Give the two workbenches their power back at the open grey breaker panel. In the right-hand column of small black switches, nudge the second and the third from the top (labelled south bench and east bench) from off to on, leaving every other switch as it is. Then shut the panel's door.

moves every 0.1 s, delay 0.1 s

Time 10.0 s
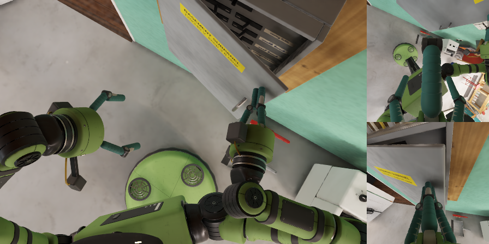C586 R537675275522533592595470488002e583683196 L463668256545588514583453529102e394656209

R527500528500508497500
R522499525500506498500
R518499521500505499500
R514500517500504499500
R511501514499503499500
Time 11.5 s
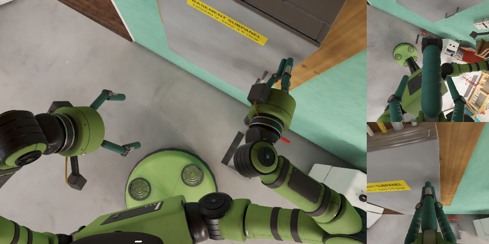C586 R549676288536533587591466475002e582681202 L463668256545589513583453529102e394656209

R475498456500501500540
R479499463500500500540
R485501476499500500540
R492501487499500501540
R497501495499500501540
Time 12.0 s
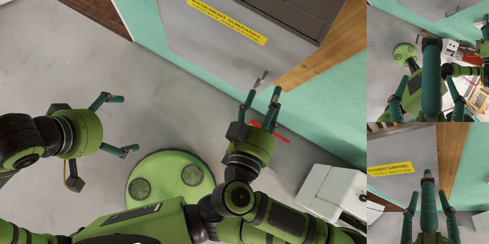C586 R539675271537533587590466474069e579677193 L463668255545588514583453529102e394656209

R499501498499500500521
R500500499500500500500
hold
hold
hold
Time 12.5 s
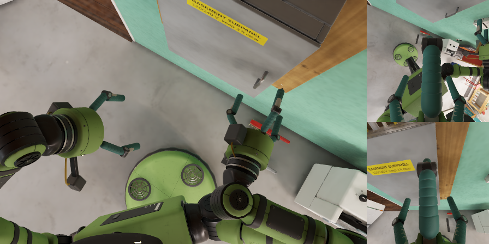C586 R539675270537533587591467474102e578676191 L463668255545588514583453529102e394656209

hold
hold
hold
hold
hold
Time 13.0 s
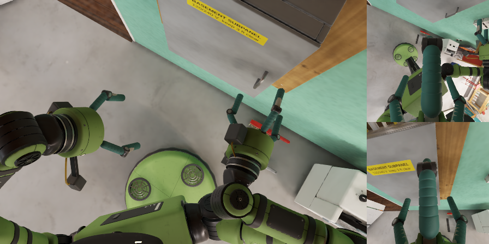C586 R539675270537534587591467474102e578676191 L463668256545588514583453529102e394656209

hold
hold
hold
hold
hold
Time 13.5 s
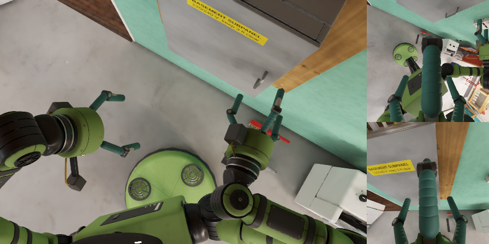C586 R539675270537534587591467474102e578676191 L463668256545588514583453529102e394656209

hold
hold
hold
hold
hold
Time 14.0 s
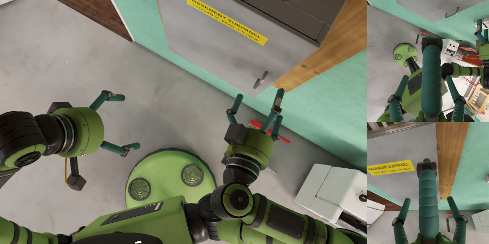C586 R539675270537534587591467474102e578676191 L463668256545588514583453529102e394656209

done
